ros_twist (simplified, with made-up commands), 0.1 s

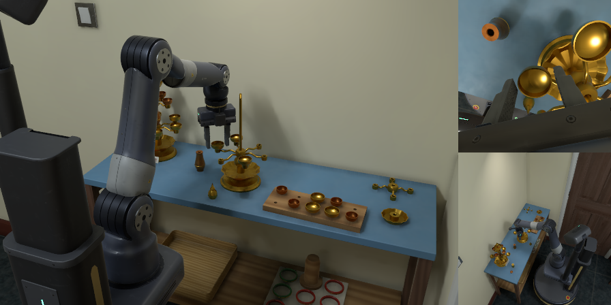R 511 -56 128, 0 0 -100, 61 -79 0, 50. Base. Camera -704 -574 774, 83 33 -46, 36 -93 -1

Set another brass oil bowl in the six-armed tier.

twist: {linear: {x: -0.004, y: -0.001, z: 0.032}, angular: {x: 0.00, y: 0.00, z: 0.00}}
gripper: {position: 0.055}
cmd_vel: {linear: {x: 0.000, y: 0.000}, angular: {z: 0.00}}
